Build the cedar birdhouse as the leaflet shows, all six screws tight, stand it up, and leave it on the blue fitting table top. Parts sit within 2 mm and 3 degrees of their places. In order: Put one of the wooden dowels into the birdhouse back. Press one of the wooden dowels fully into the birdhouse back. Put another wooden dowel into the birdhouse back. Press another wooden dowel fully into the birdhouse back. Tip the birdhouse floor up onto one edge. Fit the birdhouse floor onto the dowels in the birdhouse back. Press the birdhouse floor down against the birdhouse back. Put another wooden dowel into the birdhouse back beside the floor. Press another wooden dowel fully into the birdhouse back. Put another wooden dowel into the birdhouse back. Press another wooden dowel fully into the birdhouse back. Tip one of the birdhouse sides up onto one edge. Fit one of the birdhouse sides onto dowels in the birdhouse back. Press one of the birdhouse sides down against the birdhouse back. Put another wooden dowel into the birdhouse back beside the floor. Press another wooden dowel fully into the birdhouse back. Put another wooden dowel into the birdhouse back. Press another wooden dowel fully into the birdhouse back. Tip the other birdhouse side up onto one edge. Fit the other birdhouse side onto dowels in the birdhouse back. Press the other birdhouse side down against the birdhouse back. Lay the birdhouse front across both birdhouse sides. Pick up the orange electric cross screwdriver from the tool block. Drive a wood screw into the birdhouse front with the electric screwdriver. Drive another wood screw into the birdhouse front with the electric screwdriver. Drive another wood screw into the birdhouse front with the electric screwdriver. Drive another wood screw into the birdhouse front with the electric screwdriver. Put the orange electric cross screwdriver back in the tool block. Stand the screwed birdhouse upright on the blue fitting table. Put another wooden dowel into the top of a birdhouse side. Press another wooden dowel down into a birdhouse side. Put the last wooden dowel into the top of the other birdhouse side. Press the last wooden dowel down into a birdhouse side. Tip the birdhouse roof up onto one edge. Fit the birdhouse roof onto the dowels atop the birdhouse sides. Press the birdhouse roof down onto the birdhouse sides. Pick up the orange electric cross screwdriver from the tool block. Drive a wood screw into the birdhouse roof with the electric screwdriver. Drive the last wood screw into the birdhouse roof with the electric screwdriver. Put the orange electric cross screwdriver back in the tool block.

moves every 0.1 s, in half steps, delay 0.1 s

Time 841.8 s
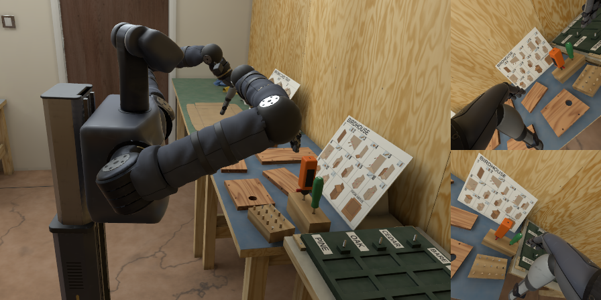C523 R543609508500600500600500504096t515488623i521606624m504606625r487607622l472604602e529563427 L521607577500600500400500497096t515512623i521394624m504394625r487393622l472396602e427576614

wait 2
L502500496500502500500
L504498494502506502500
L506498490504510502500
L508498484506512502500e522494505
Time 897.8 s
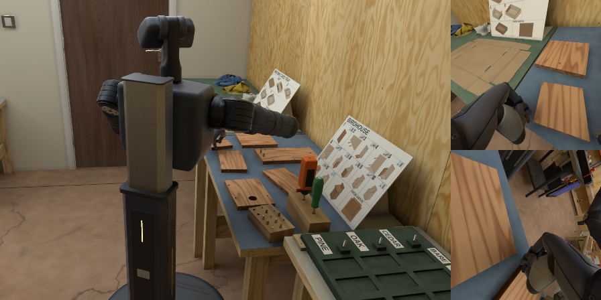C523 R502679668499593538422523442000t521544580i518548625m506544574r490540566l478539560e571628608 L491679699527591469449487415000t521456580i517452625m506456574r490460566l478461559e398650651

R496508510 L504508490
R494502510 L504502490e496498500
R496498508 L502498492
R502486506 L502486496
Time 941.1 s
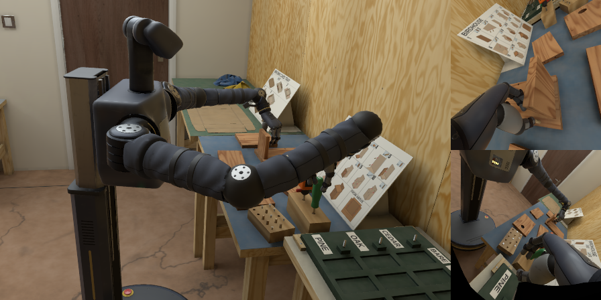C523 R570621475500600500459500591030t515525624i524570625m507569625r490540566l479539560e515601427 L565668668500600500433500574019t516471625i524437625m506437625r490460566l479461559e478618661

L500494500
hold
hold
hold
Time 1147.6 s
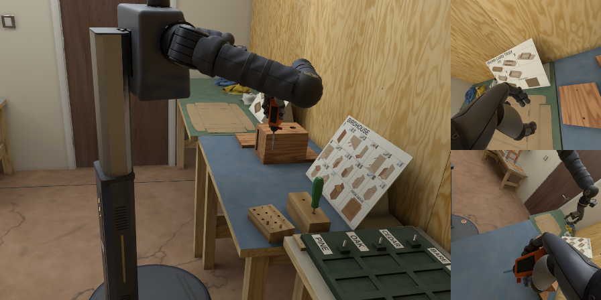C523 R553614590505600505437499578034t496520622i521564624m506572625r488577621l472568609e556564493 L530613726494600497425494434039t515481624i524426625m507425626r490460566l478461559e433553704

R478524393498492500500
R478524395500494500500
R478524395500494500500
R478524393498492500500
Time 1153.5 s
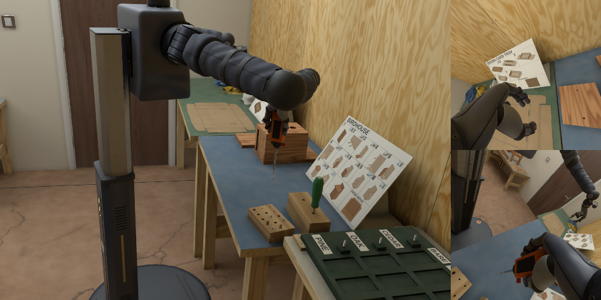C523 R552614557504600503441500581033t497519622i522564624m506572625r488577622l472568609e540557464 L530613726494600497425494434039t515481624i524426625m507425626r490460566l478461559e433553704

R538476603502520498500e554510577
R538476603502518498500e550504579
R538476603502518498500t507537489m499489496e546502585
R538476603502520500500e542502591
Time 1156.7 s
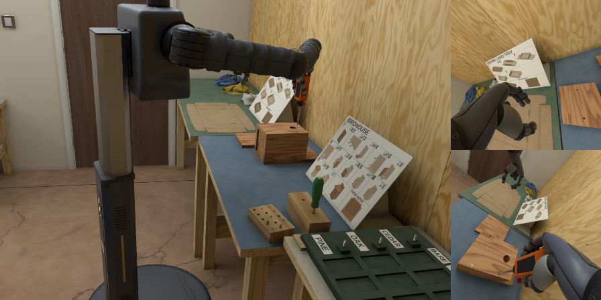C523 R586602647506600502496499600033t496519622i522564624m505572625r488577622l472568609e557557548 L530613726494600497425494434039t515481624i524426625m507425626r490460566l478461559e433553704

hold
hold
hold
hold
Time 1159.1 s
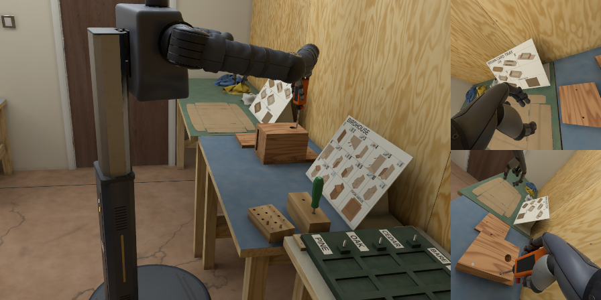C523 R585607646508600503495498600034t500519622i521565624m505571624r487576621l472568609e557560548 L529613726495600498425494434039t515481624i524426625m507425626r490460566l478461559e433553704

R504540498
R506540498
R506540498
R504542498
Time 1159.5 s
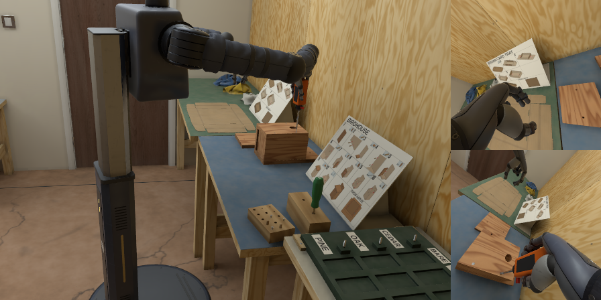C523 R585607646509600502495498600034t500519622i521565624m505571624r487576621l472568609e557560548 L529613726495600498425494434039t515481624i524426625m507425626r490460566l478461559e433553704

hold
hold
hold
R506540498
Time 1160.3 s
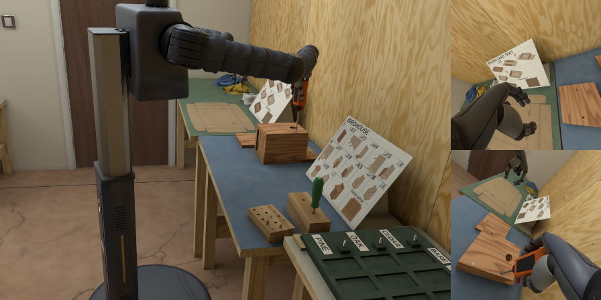C523 R585608646509600502495498600034t500519622i521565624m505571624r487576621l472568609e557560549 L529612726495600498425494434039t515481624i524426625m507425626r490460566l478461559e433553704

hold
R504538498
hold
hold
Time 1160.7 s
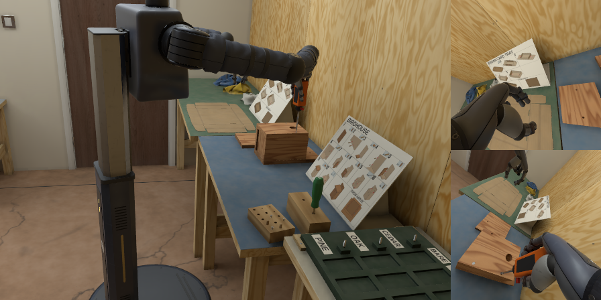C523 R585608647508600502495498600034t500519622i521565624m505571624r487576621l472568609e557561549 L529612726495600498425494434039t515481624i524426625m507425626r490460566l478461559e433553704

hold
R506536498
R506538496
R506538496
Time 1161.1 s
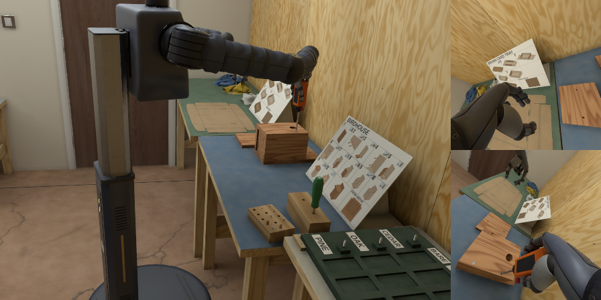C523 R585609646508600502495498600034t500519622i521565624m505571624r487576621l472568609e557561549 L529613726495600498425494434039t515481624i524426625m507425626r490460566l478461559e433553704

R508540496
hold
hold
R506540498
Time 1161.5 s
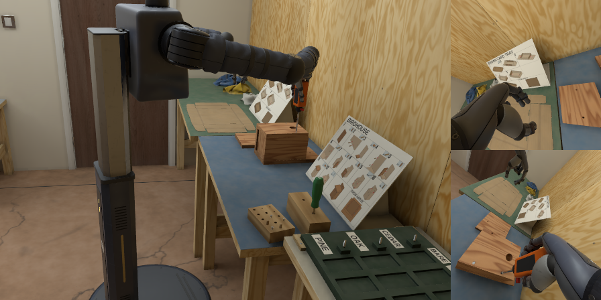C523 R585609646508600503495498600034t500519622i521565624m505572624r487576621l472568609e556561548 L529612726495600498425494434039t515481624i524426625m507425626r490460566l478461559e433553704

hold
R506540496
R506540496
hold
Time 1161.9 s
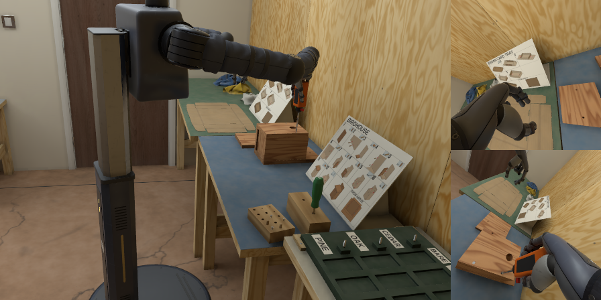C523 R585609646508600503494498600034t500519622i521565624m505572624r487576621l472568609e556561549 L529612726495600498425494434039t515481624i524426625m507425626r490460566l478461559e433553704

R506540498
R506542498
hold
hold
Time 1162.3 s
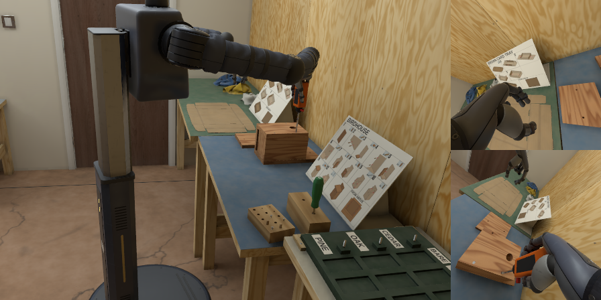C523 R585610646508600503494498600034t499519622i521564624m505571624r487576621l472568609e556562549 L529612726495600498425494434039t515481624i524426625m507425626r490460566l478461559e433553704

R506542498
hold
R506542496
R506542496
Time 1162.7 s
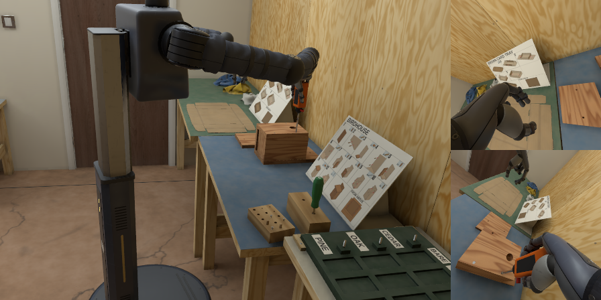C523 R585610646508600503494498600034t499519622i521564624m505571624r487576621l472568609e556562549 L529612726495600498425494434039t515481624i524426625m507425626r490460566l478461559e433553704

hold
R508542498
R508542498
R506542496
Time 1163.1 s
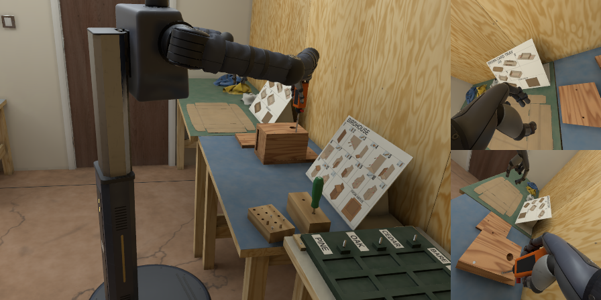C523 R585610646508600503494498600034t499519622i521564624m505571624r488576621l472568609e556562549 L529612726495600498425494434039t515481624i524426625m507425626r490460566l478461559e433553704

R506542496
hold
R506542496
R506542496
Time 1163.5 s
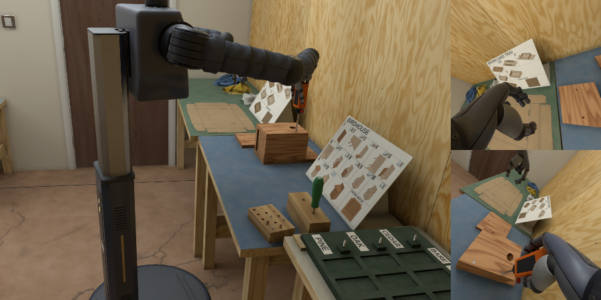C523 R585611646508600503494498600034t498519622i521564624m505571624r488576621l472568609e556562549 L529612726495600498425494434039t515481624i524426625m507425626r490460566l478461559e433553704

hold
R508542498
R508542498
hold
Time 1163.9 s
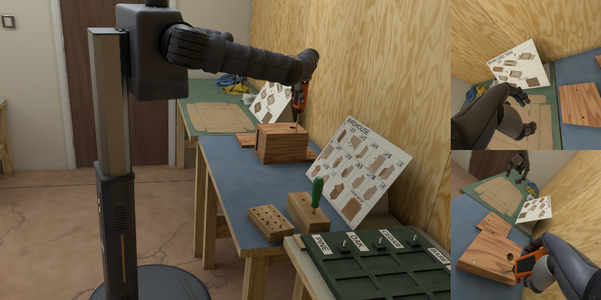C523 R585611646508600503494498600034t498519622i521564624m505571624r488576621l472568609e556562549 L529612726495600498425494434039t515481624i524426625m507425626r490460566l478461559e433553704

R506542496
R506542496
hold
R506542496
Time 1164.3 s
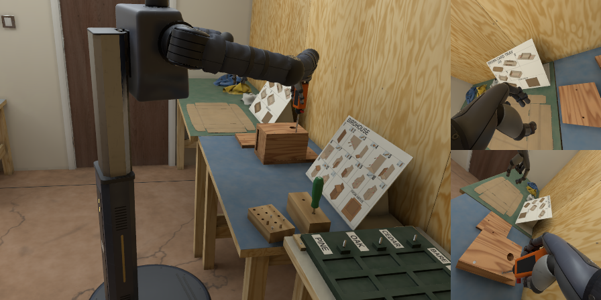C523 R585611646508600503494498600034t498519622i521564624m505571624r488577621l472568609e556562549 L529612726495600498425494434039t515481624i524426625m507425626r490460566l478461559e433553704

hold
R508544496
hold
hold
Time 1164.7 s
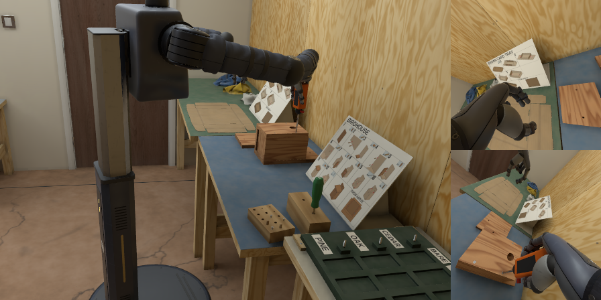C523 R585611646508600503494498600034t498519622i521563624m505571624r488577621l472568609e556563549 L529612726495600498425494434039t515481624i524426625m507425626r490460566l478461559e433553704

hold
hold
hold
R506542496
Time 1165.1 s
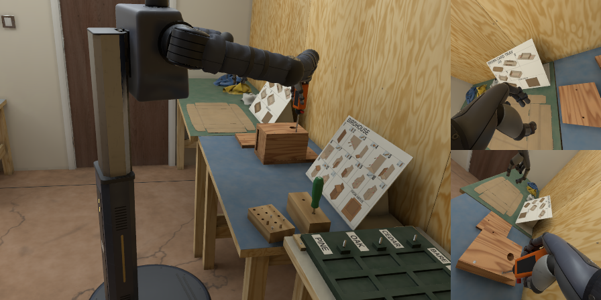C523 R585612646508600503494498600034t497519622i521563624m505571624r488577621l472568609e556563549 L529612726495600498425494434039t515481624i524426625m507425626r490460566l478461559e433553704

hold
R506544496
hold
R508542496
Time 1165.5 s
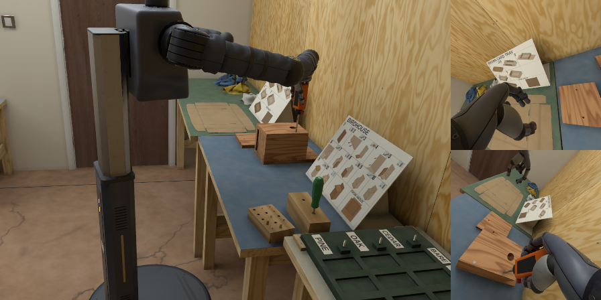C523 R585612646508600503494498600034t497519622i521563623m505571624r488577621l472568609e556563549 L529612726495600498425494434039t515481624i524426625m507425626r490460566l478461559e433553704

hold
hold
R506544496
hold
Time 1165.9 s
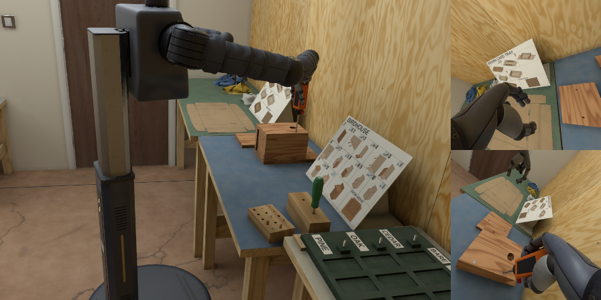C523 R585612646508600503493498600033t496519621i521562623m506571624r488577621l472568609e556563549 L529612726495600498425494434039t515481624i524426625m507425626r490460566l478461559e433553704

hold
hold
R508526496
R508510496
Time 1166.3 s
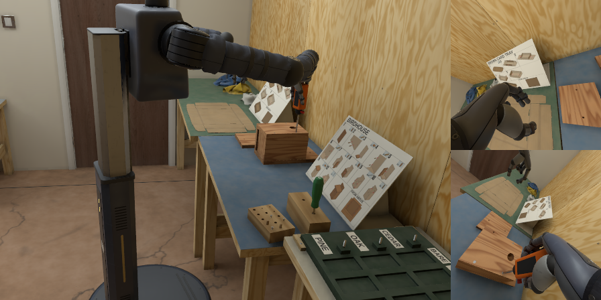C523 R585612646509600503493498600033t496518621i521562623m506571624r488577621l472568609e556563549 L529612726495600498425495434039t515481624i524426625m507425626r490460566l478461559e433553704

R510488498
R506466498
R502454500t511538488i499482494m499489497
R498454500t506537488i499479493
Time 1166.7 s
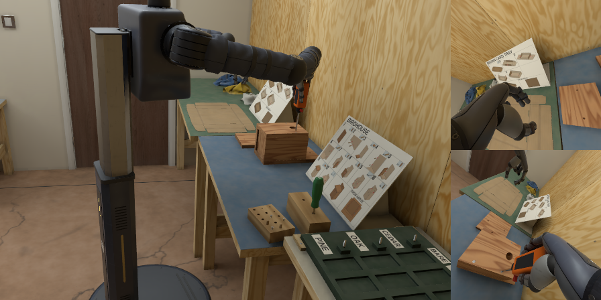C523 R587608646507600501495499600036t508520623i521569625m505573625r487575621l472568609e557561548 L530613726494600497425494434039t515481624i524426625m507425626r490460566l478461559e433553704

R498472498t504537488m500488496
Rt504537488r501496500
R500498500t504536488
hold
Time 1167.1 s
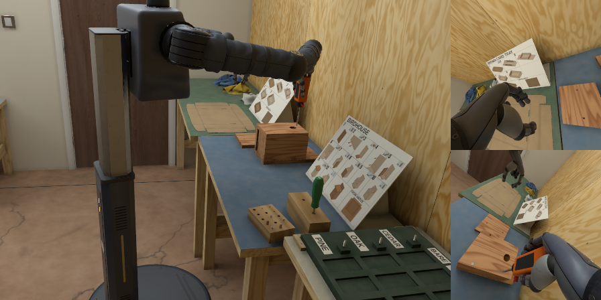C523 R586603646507600502496499600035t504520623i522567625m505573625r487576622l472568609e557559548 L529613726495600497425494434039t515481624i524426625m507425626r490460566l478461559e433553704

R498498496t504537488i498481493
R493502476500502500500
R487508452
R482514424500504500500t505536488e520508410
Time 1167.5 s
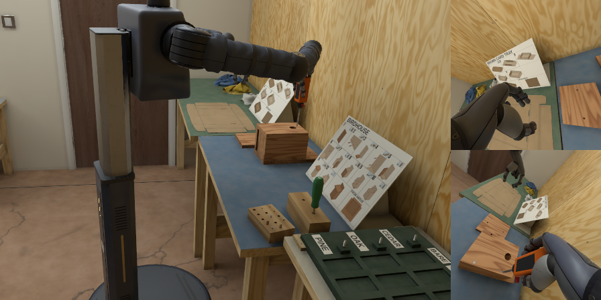C523 R586604643507600501497499600035t500520622i521566624m505572625r487576622l472568609e558559546 L529613727494600497425494434039t515481624i524426625m507425626r490460566l478461559e433553704

R478516405500506500500e519506392
R474518393500506500500e511510386
R472520393500506502500e501512386
R472520395498506502500t506536489i500484495r502494499e493508390
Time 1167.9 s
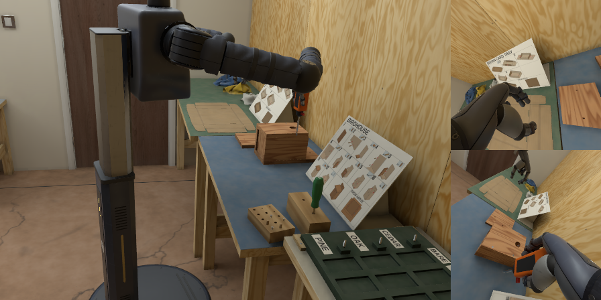C523 R581608623507600502500498600034t498519622i521565624m505572625r487577622l472568609e561561524 L530613726494600497425494434039t515481624i524426625m507425626r490460566l478461559e433553704

R472520395498506500500e486506394
R472520395498506500500e479504391
R474520393500506502500e472500395
R474518393500506502500
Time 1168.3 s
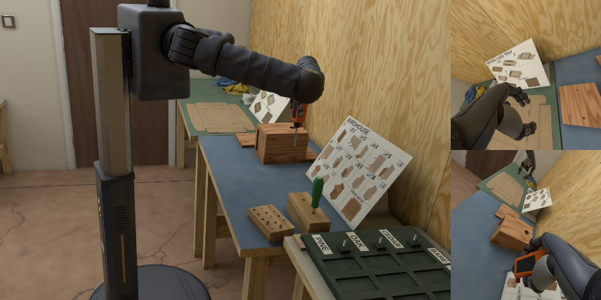C523 R576612601507600501505499600034t497519622i522564624m505572625r488577622l472568609e559563501 L530613726494600497425494434039t515481624i524426625m507425626r490460566l478461559e433553704

R474520393498506500500
R472520395498506500500
R472520395t506537489i499486495m500489497r500495499
R474518397500504500500
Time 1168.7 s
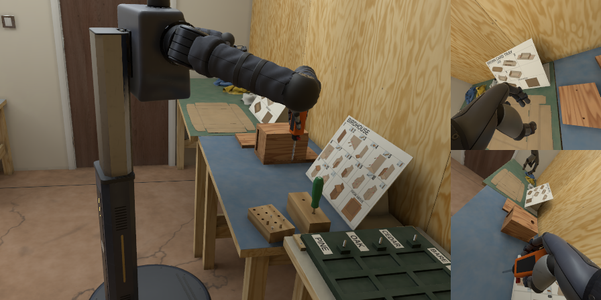C523 R570617578507600500510499600034t497519622i522564624m505572625r488577622l472568609e550562480 L530613726494600497425494434039t515481624i524426625m507425626r490460566l478461559e433553704

R474518395500506500500
R472520395500506502500
R472520395498506502500
R474520395498506500500
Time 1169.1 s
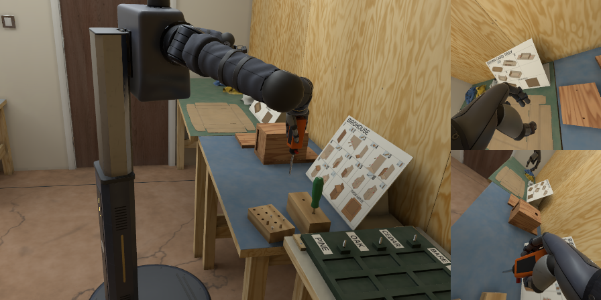C523 R565621556506600501513499599033t496519622i522564624m505571625r488577622l472568609e536557461 L530613726494600497425494434039t515481624i524426625m507425626r490460566l478461559e433553704

R474520395498506500500
R474520395500506500500
R472518395500506500500
R474518397500506500500
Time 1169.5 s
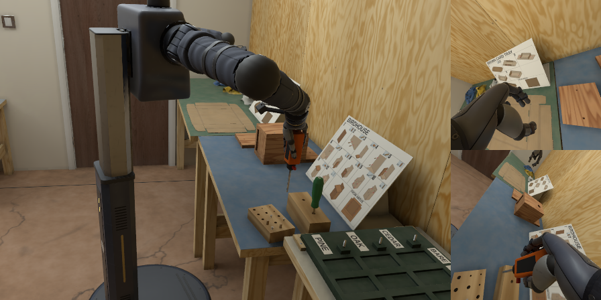C523 R560626534507600500518499598033t496519622i522564624m505571625r488577622l472568609e520547448 L530613726494600497425494434039t515481624i524426625m507425626r490460566l478461559e433553704

R476518401498506502500
R480516418e450470485
R485512440500504500500e458480487
R493504468e478492495
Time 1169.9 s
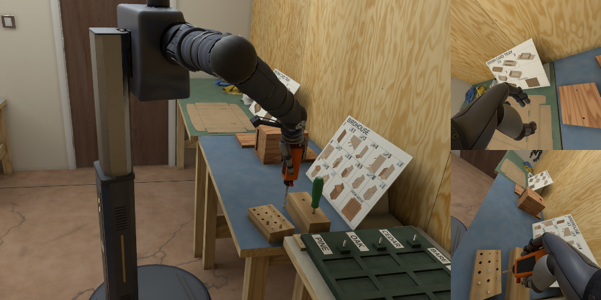C523 R555629515506600499522499598033t496519622i522564624m505571625r488577622l472568609e507538443 L529613726494600497425494434039t515481624i524426625m507425626r490460566l478461559e433553704

R496500488498500500500e494498500
hold
R500498502
hold
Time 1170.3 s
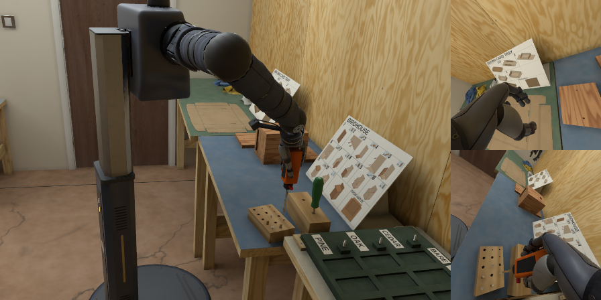C523 R554630512506600499522500597033t496519622i522564624m505571625r488577622l472568609e504537442 L530613726494600497425494434039t515481624i524426625m507425626r490460566l478461559e433553704

hold
hold
R498508500500500496500
R498516500
R498522500500500496500
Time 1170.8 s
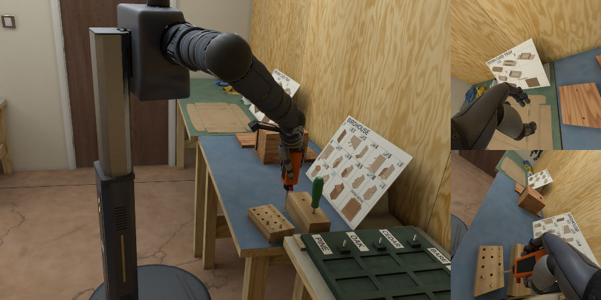C523 R554631512507600499522499598033t496519622i522564624m505571625r488577622l472568609e504537442 L530613726494600497425494434039t515481624i524426625m507425626r490460566l478461559e433553704

R500520500
R500518500
R500512500
R500508500500500498500
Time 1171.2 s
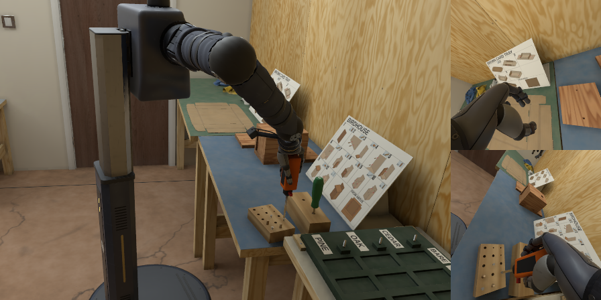C523 R554636512509600499522499598033t496519622i522563624m505571625r488577622l472568609e506538442 L530613726494600497425494434039t515481624i524426625m507425626r490460566l478461559e433553704

R498508498
R498508498
R500504498
R500496498
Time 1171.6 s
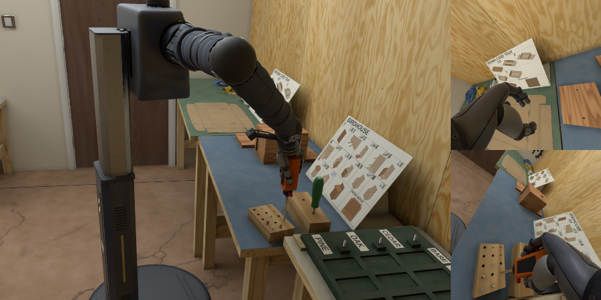C523 R554636512510600499522499598033t496519622i522563624m505571625r488577621l472568609e507538443 L529613726495600497425494434039t515481624i524426625m507425626r490460566l478461559e433553704

R500488498
R500472500
R500456500
R498444500
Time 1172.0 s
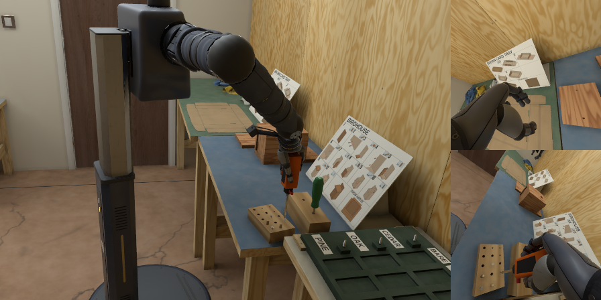C523 R555633512509600499522499598033t496519622i522563624m505571625r488577621l472568609e505537442 L530613726494600497425494434039t515481624i524426625m507425626r490460566l478461559e433553704

R498438500
R498438500
R500440500
R500450502
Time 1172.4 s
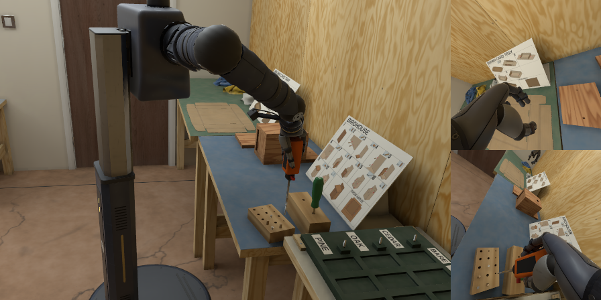C523 R554620512509600499522499598033t496519622i522563624m505571625r488577621l472568609e499533441 L529613726494600497425494434039t515481624i524426625m507425626r490460566l478461559e433553704

R500462500
R498478500
hold
hold
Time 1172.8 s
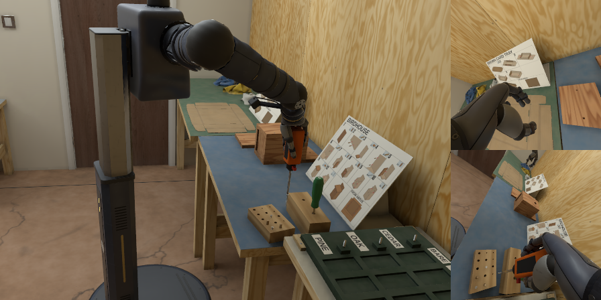C523 R554614512509600499522499598033t496519622i522563624m505571625r488577621l472568609e495531440 L530613726494600497425494434039t515481624i524426625m507425626r490460566l478461559e433553704

hold
hold
R500498500
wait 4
R500498502
hold
hold
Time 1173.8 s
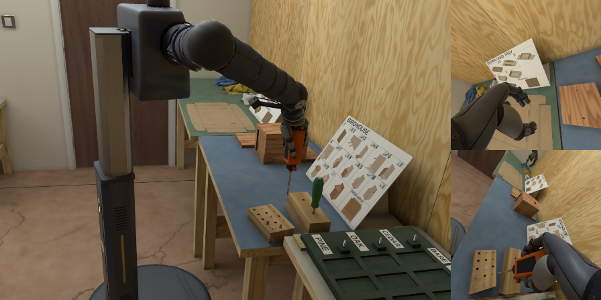C523 R554614512509600499522499598033t496519622i522563624m505571625r488577621l472568609e495531440 L530613726494600497425494434039t515481624i524426625m507425626r490460566l478461559e433553704

R500498500
hold
B500500501
B500500510
B500500527
L496500504 B500500546
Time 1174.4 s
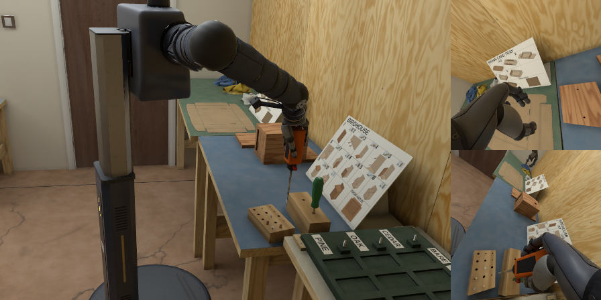C523 R555614514509600499520499598033t496519622i522563624m505571625r488577621l472568609e496531441 L527613727494600497426494433039t515481624i524426625m507425626r490460566l478461559e432553704

R498496506 B500500558
R498496506 L494502504 B500500562
B500500558
B500500548
